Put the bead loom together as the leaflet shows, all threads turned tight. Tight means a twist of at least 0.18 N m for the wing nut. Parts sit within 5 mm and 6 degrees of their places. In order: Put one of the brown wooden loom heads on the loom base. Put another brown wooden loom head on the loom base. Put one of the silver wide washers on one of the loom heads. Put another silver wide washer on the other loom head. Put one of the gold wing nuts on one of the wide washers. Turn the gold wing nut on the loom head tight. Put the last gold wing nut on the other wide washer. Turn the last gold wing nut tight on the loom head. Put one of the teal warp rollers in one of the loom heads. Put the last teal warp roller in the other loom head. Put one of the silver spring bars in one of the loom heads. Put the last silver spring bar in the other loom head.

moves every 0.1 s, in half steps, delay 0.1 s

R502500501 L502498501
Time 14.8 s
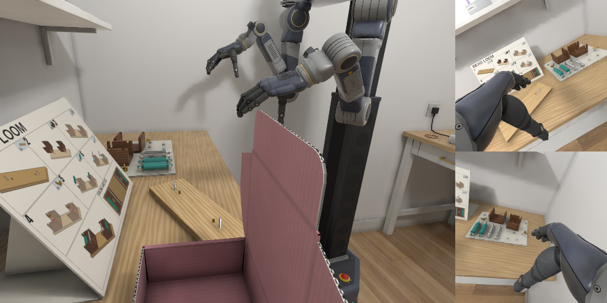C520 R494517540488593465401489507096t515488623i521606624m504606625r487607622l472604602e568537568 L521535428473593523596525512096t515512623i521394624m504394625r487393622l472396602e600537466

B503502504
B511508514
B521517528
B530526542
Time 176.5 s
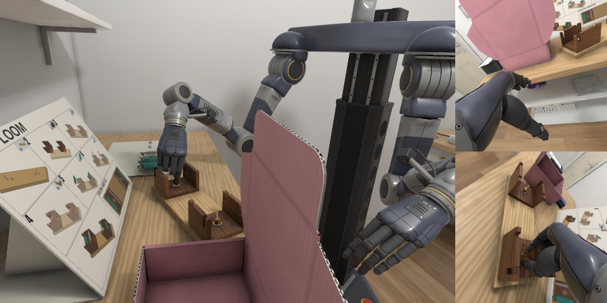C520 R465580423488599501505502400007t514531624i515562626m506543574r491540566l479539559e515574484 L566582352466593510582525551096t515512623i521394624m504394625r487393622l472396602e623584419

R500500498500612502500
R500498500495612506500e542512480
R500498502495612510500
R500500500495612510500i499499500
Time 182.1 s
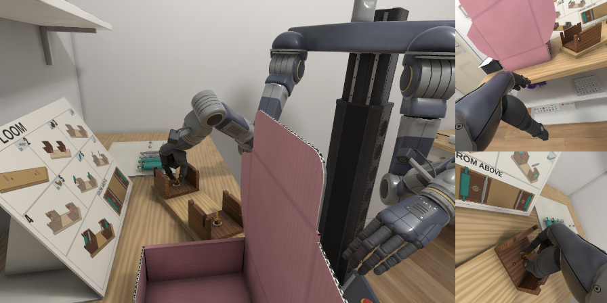C520 R464580423506599510416500554007t515530624i515562626m506543574r491540566l479539559e525567459 L566582352466593510582525551096t515512623i521394624m504394625r487393622l472396602e623584419

R502500500500556500500t502504500e538438419
R502498500500492500500e550482463
R502494502500424500500e552538519
R502488504502394502500t501501500
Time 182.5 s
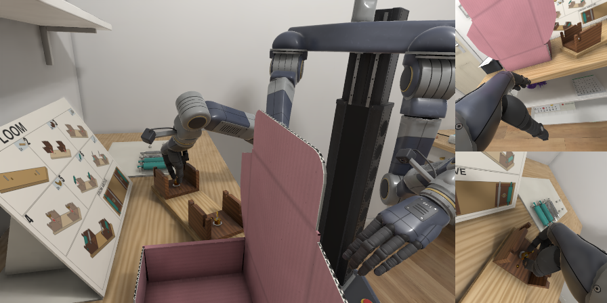C520 R465580422509599508434501575005t515533624i516563625m506543574r491540566l479539559e535558444 L566582352466593510582525551096t515512623i521394624m504394625r487393622l472396602e623584419

R504484502501388506500t500499500
R504484500501388506500t499498500
R504486502501388506500
R502490502500388498500
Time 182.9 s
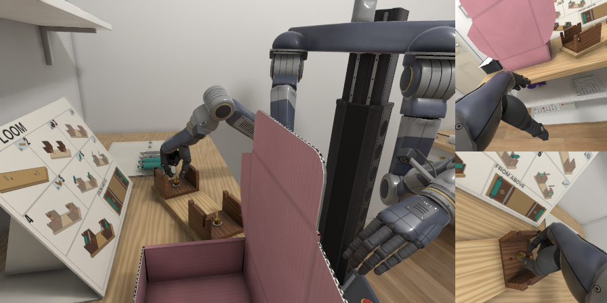C520 R465577423498599512400498502005t516533624i516562625m506543574r491540566l479539559e542571457 L566582352465593510582525551096t515512623i521394624m504394625r487393622l472396602e623584419

R500494502503388492500
R500496502505390490500
R502498502507390493500
R502498504500388496500e444480492
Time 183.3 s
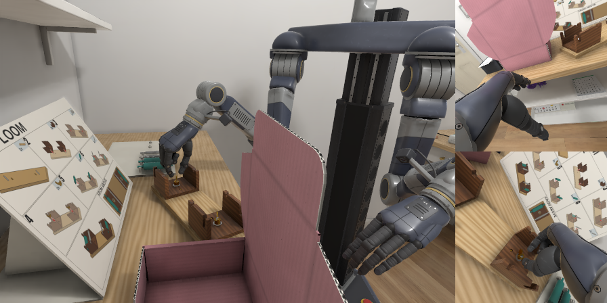C520 R465576423492599511432502426006t516532624i516562625m506543574r491540566l479539559e537574463 L566582352465593510582525551096t515512623i521394624m504394625r487393622l472396602e623584419

R501500506494388499500
R501500506492388499500
R501498506494392497500
R500496504496416498500e428472515
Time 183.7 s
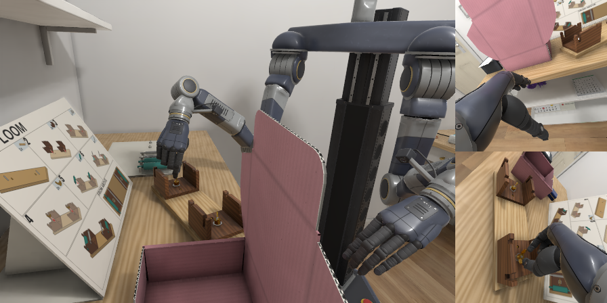C520 R465576423487599500511502401006t516532624i516562625m506543574r491540566l479539559e524569463 L566582352465593510582525551096t515512623i521394624m504394625r487393622l472396602e623584419

R500498502498442498500e433486547
R502500504500454498500e435490564
R501500506500458498500e440484560
R500500504500460498500e445478549
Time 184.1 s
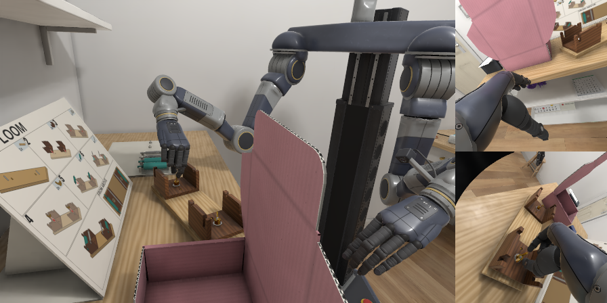C520 R465576422490599493559500419006t516532624i516562625m506543574r491540566l479539559e509565471 L566582352465593510582525551096t515512623i521394624m504394625r487393622l472396602e623584419

R500500502500474500500
R502498502500490500500
hold
R502498502
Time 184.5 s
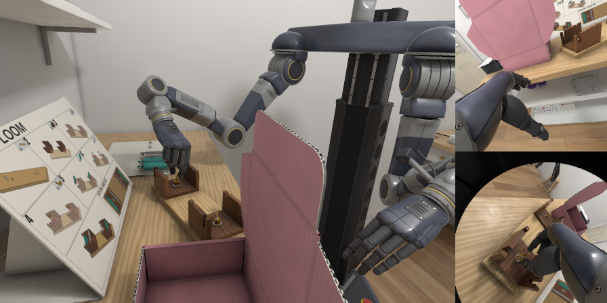C520 R465576423492599491574500433006t516532624i516562625m506543574r491540566l479539559e502562477 L566582352466593510582525551096t515512623i521394624m504394625r487393622l472396602e623584419

hold
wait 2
R500500502
hold
hold
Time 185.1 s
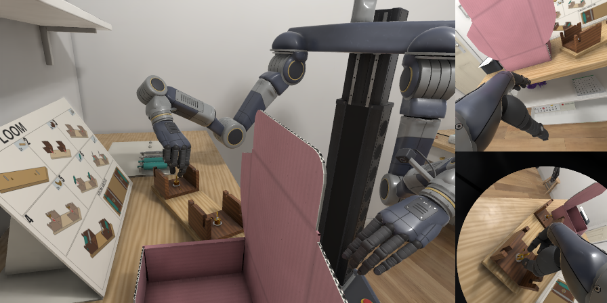C520 R465576423492599491574500432006t516532624i516562625m506543574r491540566l479539559e502562477 L566582352466593510582525551096t515512623i521394624m504394625r487393622l472396602e623584419

R502516500e496502518
R502530500500508500500e501510528
R502522502500546500500
R502506500500588500500
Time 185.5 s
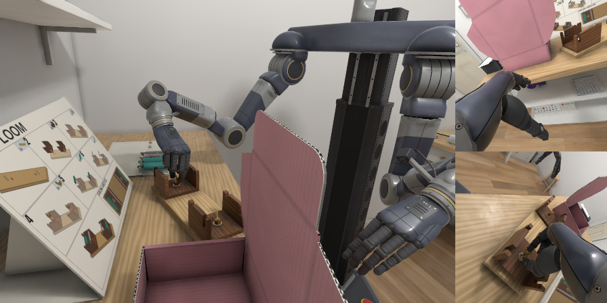C520 R465580423491599493563500422006t515532624i516562625m506543574r491540566l479539559e504566482 L566582352466593510582525551096t515512623i521394624m504394625r487393622l472396602e623584419

R502500498500608500500
R500500498502612502500
R500500498506612501500
R498500498506612499500
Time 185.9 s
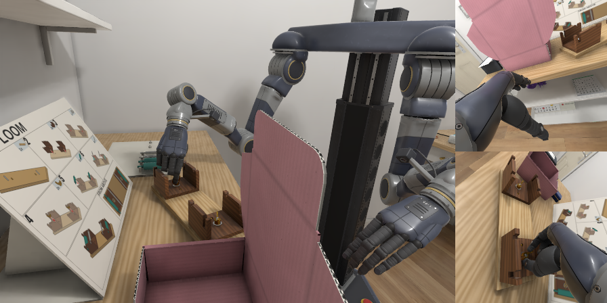C520 R465580423489599505484503401006t515531624i516562625m506543574r491540566l479539559e519575484 L566582352466593510582525551096t515512623i521394624m504394625r487393622l472396602e623584419

R498500500502612500500i499500500
R500500502495612506500
R500500502493612509500
R498500502495612510500
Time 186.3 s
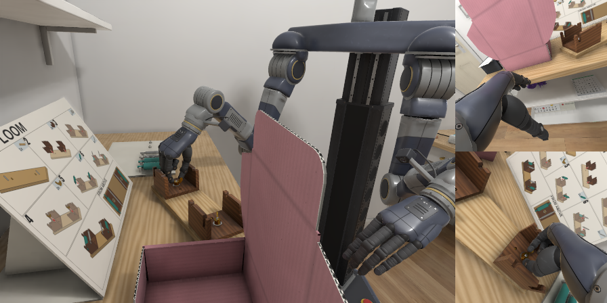C520 R465581423493599510415499447007t515531624i515562625m506543574r491540566l479539559e527578481 L566582352466593510582525551096t515512623i521394624m504394625r487393622l472396602e623584419

R498500502500612504500
R496498502500608500500
R496498502500590498500
R498498504500570496500
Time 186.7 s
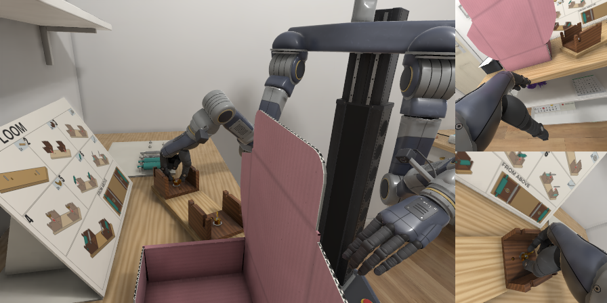C520 R464580423499599512401498514007t514530625i515562625m506543574r491540566l479539559e525574471 L566582352466593510582525551096t515512623i521394624m504394625r487393622l472396602e623584419

R500498504500560496500t501502499
R498498504498558498500e510468441
R498498504498562498500t502503499e538460419
R500498502500566498500e543446410
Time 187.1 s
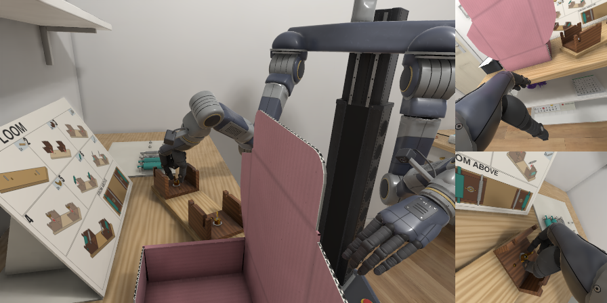C520 R464580423507599509419500558008t514529624i515562625m506543574r491540566l479539559e524567460 L566582352466593510582525551096t515512623i521394624m504394625r487393622l472396602e623584419

R502498502502562500500e535438417
R502498500502504500500e536480465
R500494500500434500500t502504500e538536522
R502488502500398502500t502503500
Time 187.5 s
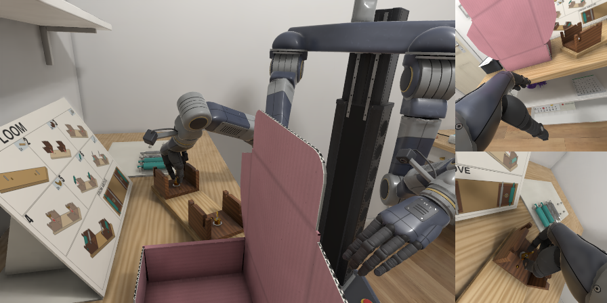C520 R464580423508599509423500564006t515532624i515562625m506543574r491540566l479539559e535562448 L566582352466593510582525551096t515512623i521394624m504394625r487393622l472396602e623584419

R504484502502388504500
R504486500501388506500t500499500
R504486502499388506500t499498500
R502488502500388500500
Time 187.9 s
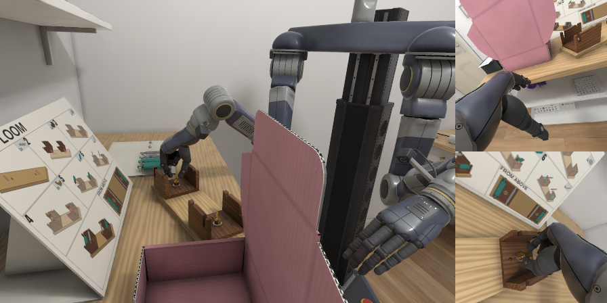C520 R465577423495599512401497485005t516533624i515562625m506543574r491540566l479539559e539574462 L566582352465593510582525551096t515512623i521394624m504394625r487393622l472396602e623584419

R502494502503390492500t499498500
R500498502505390490500
R500500502507388491500
R502498504502388496500
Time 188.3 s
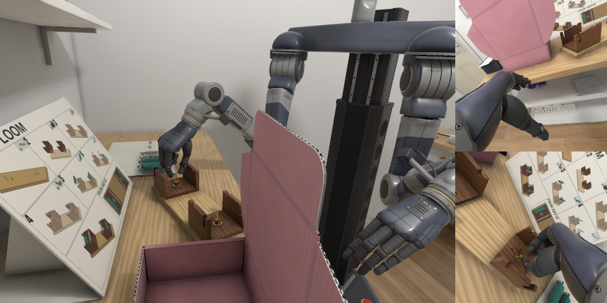C520 R464576423491599511446504416007t515531624i515562625m506543574r491540566l479539559e532574466 L566582352465593510582525551096t515512623i521394624m504394625r487393622l472396602e623584419

R504498504494388499500
R501500506492388499500e438470494
R499500506494390497500
R500498504496408498500
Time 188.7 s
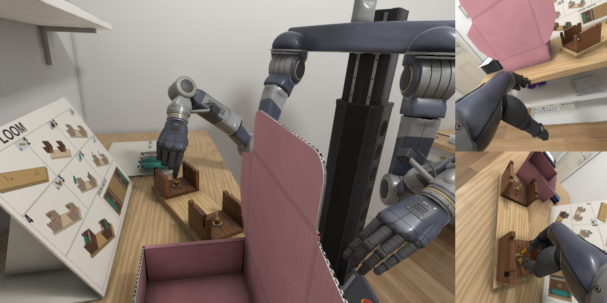C520 R465576423487599499517501401007t515531624i515562625m506543574r491540566l479539559e523571466 L566582352465593510582525551096t515512623i521394624m504394625r487393622l472396602e623584419

R500496502498432498500e434476531
R502496502500446498500e429484561
R501500506500450498500e431480565
R501500506500460498500e447478547
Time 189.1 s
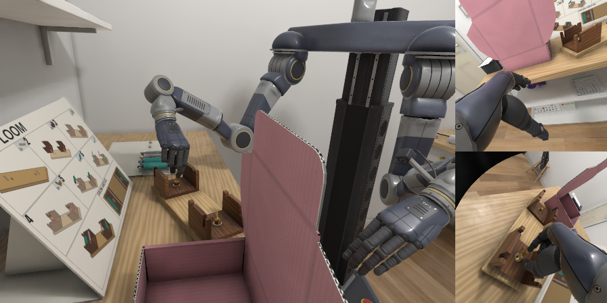C520 R465576423490599493564501423007t515531624i515562625m506543574r491540566l479539559e509565471 L566582352466593510582525551096t515512623i521394624m504394625r487393622l472396602e623584419

R500500504500480498500
hold
hold
hold
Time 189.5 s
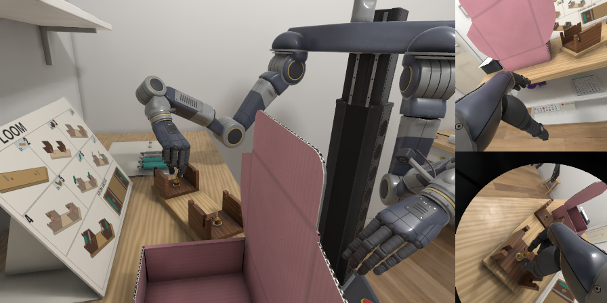C520 R464576423492599491574500433007t515531624i515562625m506543574r491540566l479539559e502562477 L566582352466593510582525551096t515512623i521394624m504394625r487393622l472396602e623584419

hold
R502516502e501504514
R502530500500508500500e506514525
R504522500500546500500e530534525
R504506500500588502500
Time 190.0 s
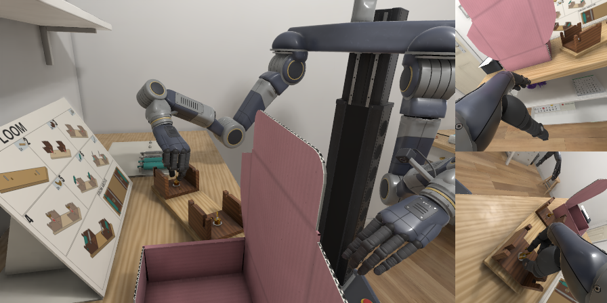C520 R464580423492599492569500427007t515531624i515562625m506543574r491540566l479539559e504566481 L566582352466593510582525551096t515512623i521394624m504394625r487393622l472396602e623584419

R502498500502608502500
R502498498502612500500
R500500496504612500500i500499500
R498500498506612499500
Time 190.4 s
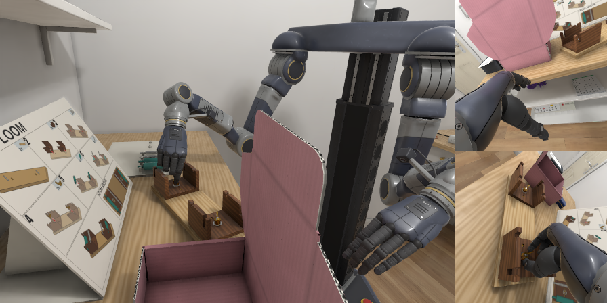C520 R465580423488599501506502400007t514531624i515563625m506543574r491540566l479539559e516574484 L566582352466593510582525551096t515512623i521394624m504394625r487393622l472396602e623584419

R500498500502612500500t501501500
R500500500495612506500t501502501e540512480
R498500502493612509500
R500500502495612510500m500501501
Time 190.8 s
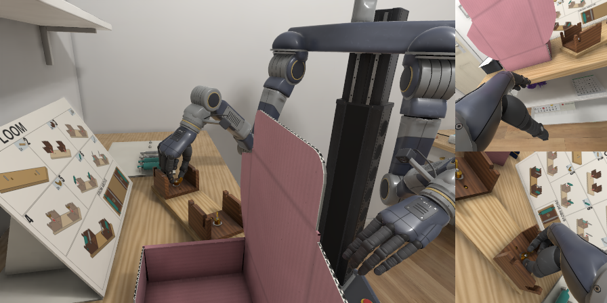C520 R465580423493599510422500438007t514531625i515562626m506543574r491540566l479539559e527578480 L566582352466593510582525551096t515512623i521394624m504394625r487393622l472396602e623584419

R498500502500612504500
R498498502500608498500
R498498502500590496500t502501499
R498498502500570498500
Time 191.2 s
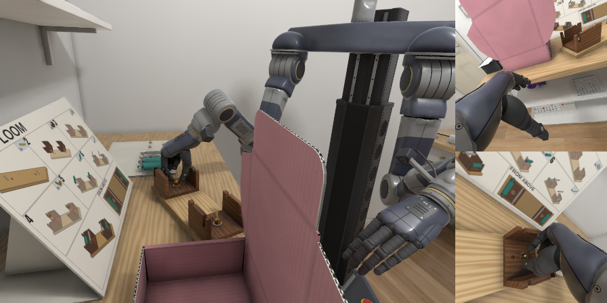C520 R465580423499599512400498506007t514531625i515562625m506544575r491540566l479539559e526574471 L566582352466593510582525551096t515512623i521394624m504394625r487393622l472396602e623584419

R500498504500562498500
R498498504500560498500t502502499e508464441
R498498504498564498500e534456419
R500498502500566500500e541444412
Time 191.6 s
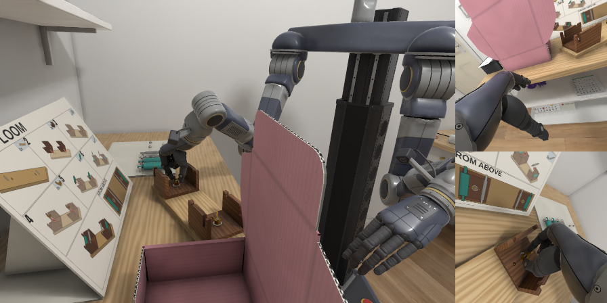C520 R464580423506599510416499554008t515530625i515562625m506544575r491540566l479539559e524567459 L566582352466593510582525551096t515512623i521394624m504394625r487393622l472396602e623584419

R502498500500558500500e536438419
R502498498500498500500t502504499e548478459
R502494500500428500500e553534513
R502488504502394502500t501502500
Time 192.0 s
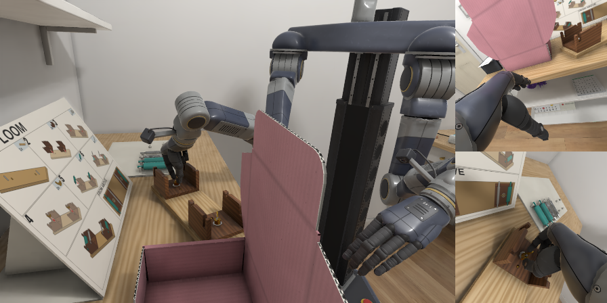C520 R465580422509599508429501570005t516533624i515562625m506544575r491540566l479539559e537561446 L566582352466593510582525551096t515512623i521394624m504394625r487393622l472396602e623584419

R502484502501388506500t499500501
R504486502501388506500t499498501
R504486502499388506500
R502488502500388500500
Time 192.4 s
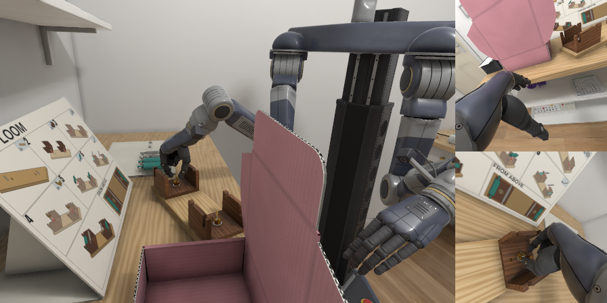C520 R465578423498599512400498504005t516533624i515562625m506544575r491540566l479539559e542571457 L566582352465593510582525551096t515512623i521394624m504394625r487393622l472396602e623584419

R502494502505390492500
R500498502507390491500
R500498502505388490500
R502498502500388496500e446480493
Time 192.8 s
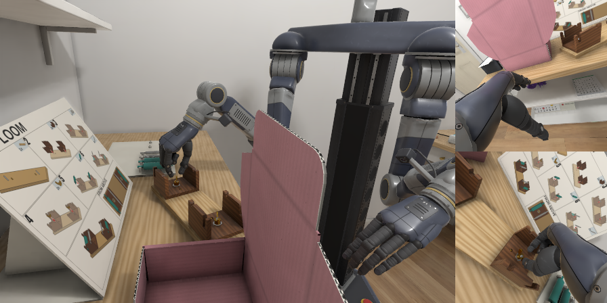C520 R465576423491599511439503421006t516532625i515562625m506544575r491540566l479539559e534573463 L566582352465593510582525551096t515512623i521394624m504394625r487393622l472396602e623584419

R504500504494388499500
R503500506492388499500
R499498506494392497500
R498496504496414498500e431468509
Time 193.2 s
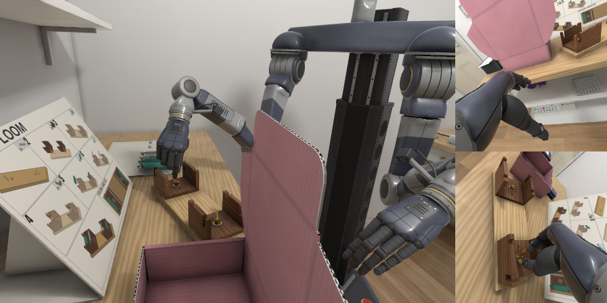C520 R465576423487599500509502400006t516532625i515562625m506544575r491540566l479539559e524570463 L566582352465593510582525551096t515512623i521394624m504394625r487393622l472396602e623584419

R500496504498442498500e436484540
R502498504500456498500e438492560
R502500504500458498500e442488560
R502500504500460500500e447480551
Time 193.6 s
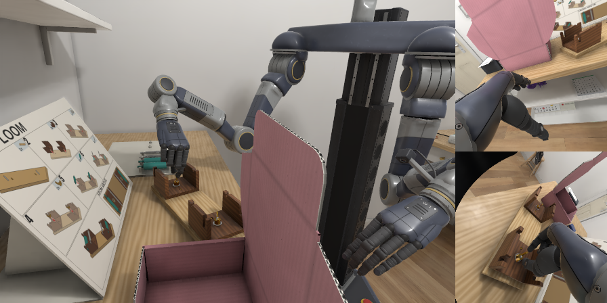C520 R465576423490599493557500418006t516532625i515562625m506544575r491540566l479539559e510565470 L566582352466593510582525551096t515512623i521394624m504394625r487393622l472396602e623584419

R502500504500470500500e460480534
R502500502500486498500
hold
hold
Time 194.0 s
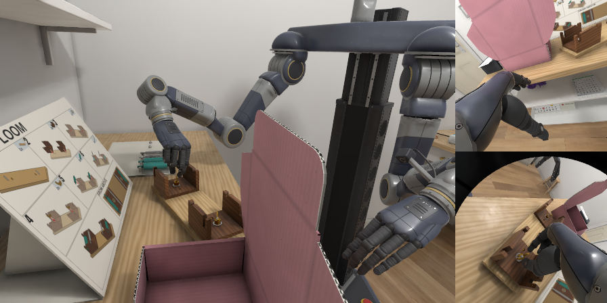C520 R465576423492599492574500432006t516532625i515562625m506544575r491540566l479539559e502562478 L566582352466593510582525551096t515512623i521394624m504394625r487393622l472396602e623584419

hold
hold
R500516502e499504512
R500530500500508500500e504512524
R502524500500546500500
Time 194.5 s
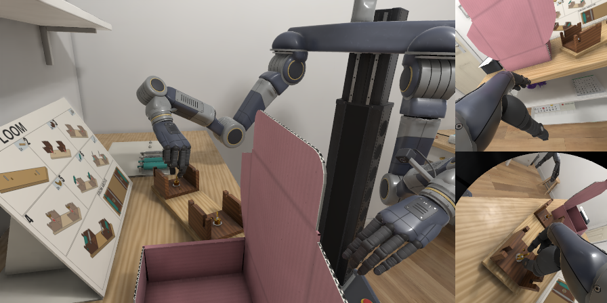C520 R465577423492599491573500432006t516532625i515562625m506544575r491540566l479539559e502562479 L566582352466593510582525551096t515512623i521394624m504394625r487393622l472396602e623584419

R502506500500588502500
R504498500500608502500
R502498498502612500500
R500500498506612499500
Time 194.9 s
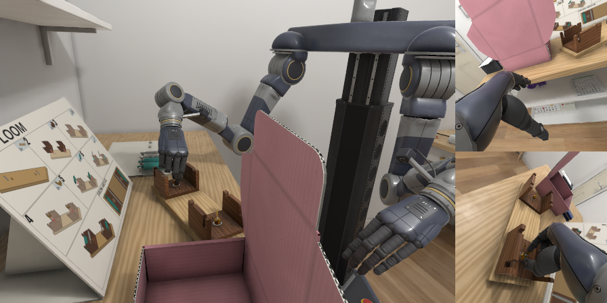C520 R465580423488599498526501404007t515531625i515562626m506544575r491540566l479539559e512572483 L566582352466593510582525551096t515512623i521394624m504394625r487393622l472396602e623584419

R500500498508612499500
R500498498502612502500
R498498500495612506500e542512482
R498500502493612509500
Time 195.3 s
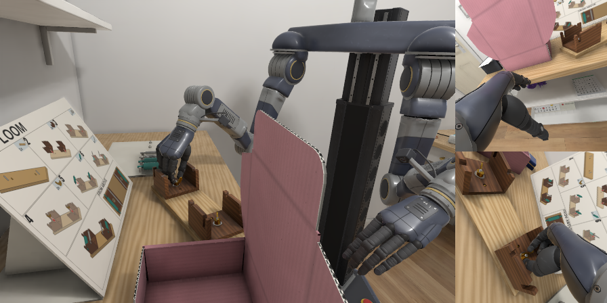C520 R465580423492599510436503423007t514531625i515563626m506544574r491540566l479539559e526578481 L566582352466593510582525551096t515512623i521394624m504394625r487393622l472396602e623584419

R500500502495612510500
R498500500500612504500t501500499
R496498500500608498500
R498498502500590498500t501501499
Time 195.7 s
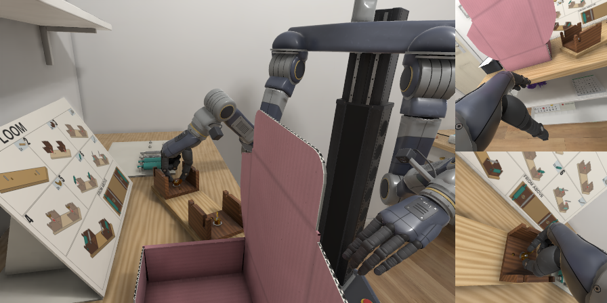C520 R464581423497599512400498497007t515530624i515562625m506544575r491540566l479539559e525574471 L566582352466593510582525551096t515512623i521394624m504394625r487393622l472396602e623584419

R500498502500570498500
R500498504500560496500
R498496504500560498500t502502500e506466438
R498496504500564498500e534458419
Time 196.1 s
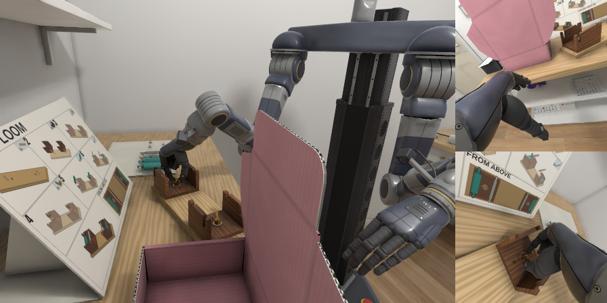C520 R464580423505599511410499543007t514530624i515562625m506544575r491540566l479539559e523569463 L566582352466593510582525551096t515512623i521394624m504394625r487393622l472396602e623584419

R500498502500566498500t502503500e541446412
R502500500500558500500t502504500e536440423
R502498500500498500500e537484472
R502494500500428500500t502503500
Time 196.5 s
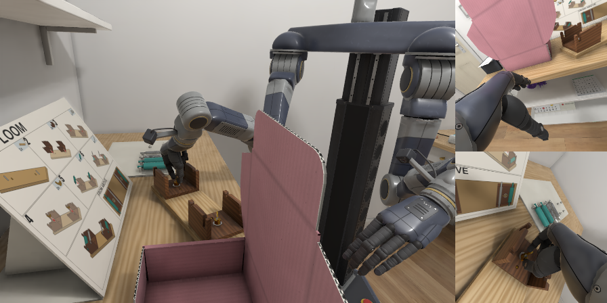C520 R464580423510599507440500580007t515531624i515562626m506544575r491540566l479539559e531558446 L566582352466593510582525551096t515512623i521394624m504394625r487393622l472396602e623584419

R502490502502396502500
R504486502501388506500t500501500
R504484502499388506500t499498500
R504484502500388504500
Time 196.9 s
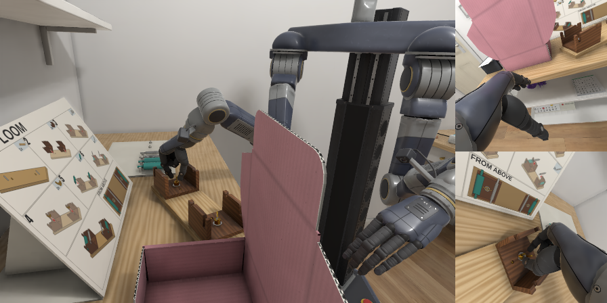C520 R465578423502599512403499525004t516534624i515562625m506544575r491540566l479539559e538569455 L566582352465593510582525551096t515512623i521394624m504394625r487393622l472396602e623584419

R502490502502388500500
R502494502503390492500
R500498502505390490500
R500498502505388492500
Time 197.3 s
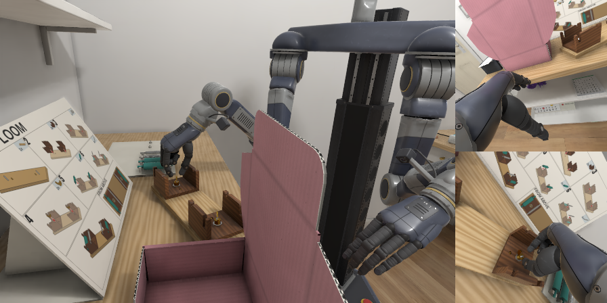C520 R465576423493599511417500444006t515532624i515562625m506544575r491540566l479539559e537575466 L566582352465593510582525551096t515512623i521394624m504394625r487393622l472396602e623584419

R502500502500388496500
R504498504496388500500e444478492
R501498506494388499500
R499498506494390497500
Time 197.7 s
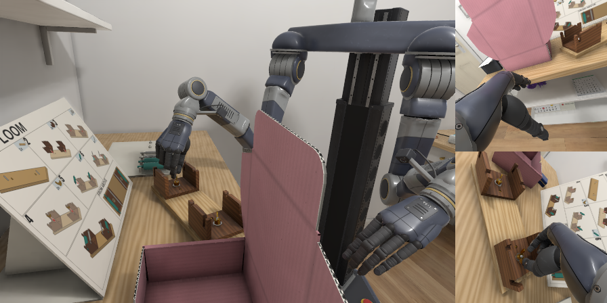C520 R465576423487599505487503401006t515531624i515562625m506544575r491540566l479539559e527572466 L566582352466593510582525551096t515512623i521394624m504394625r487393622l472396602e623584419

R500498504496410498500
R500498502498434498500e436478534
R502498502500448498500e429484565
R501500506500450498500e431478567
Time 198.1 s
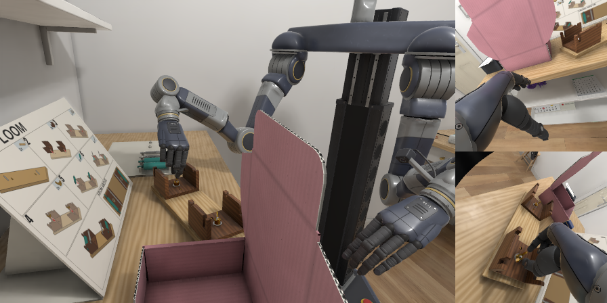C520 R465576422489599493553500415006t515531624i515562625m506544575r491540566l479539559e512566468 L566582352466593510582525551096t515512623i521394624m504394625r487393622l472396602e623584419

R501500506500462498500e449478545
R500500504500484498500
R502500502
hold
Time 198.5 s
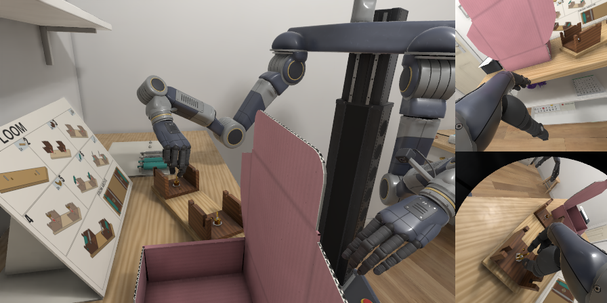C520 R465576423492599491573500432006t515531624i515562625m506544575r491540566l479539559e502562478 L566582352466593510582525551096t515512623i521394624m504394625r487393622l472396602e623584419

R502498502500500500500
R500508500
R502524500e500506518
R502526500500526500500e515522528
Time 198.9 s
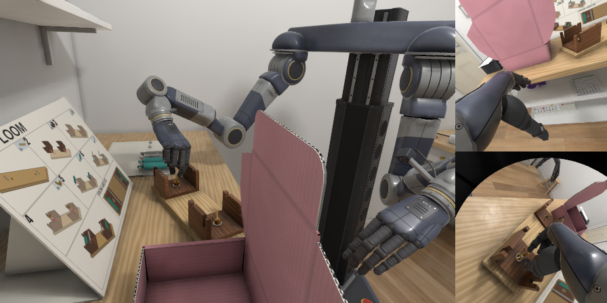C520 R465578423492599491574500432006t515531624i515562625m506544575r491540566l479539559e502563479 L566582352466593510582525551096t515512623i521394624m504394625r487393622l472396602e623584419

R502514500500570500500
R504502500500600500500
R504500500502610500500
R502500498504612500500
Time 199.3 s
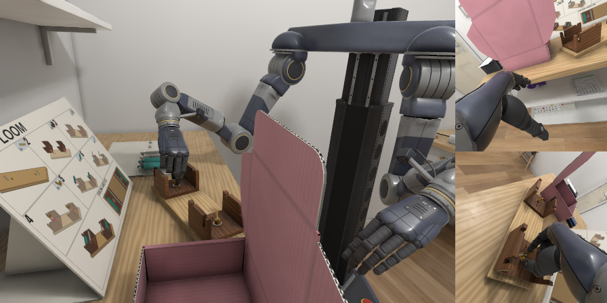C520 R465580423489599496536500407007t514531624i515562625m506544575r491540566l479539559e510570483 L566582352466593510582525551096t515512623i521394624m504394625r487393622l472396602e623584419

R500500496508612501500
R500498498506612501500
R500498500498612504500
R498500502493612507500t502500500
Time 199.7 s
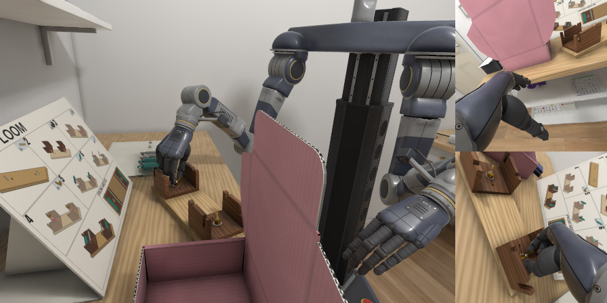C520 R465581423491599509454504411007t514531624i515562626m506544574r491540566l479539559e522577483 L566582352466593510582525551096t515512623i521394624m504394625r487393622l472396602e623584419

R498500502495612510500
R500500500497612508500
R498498500500612502500t501501500
R498498502500600498500
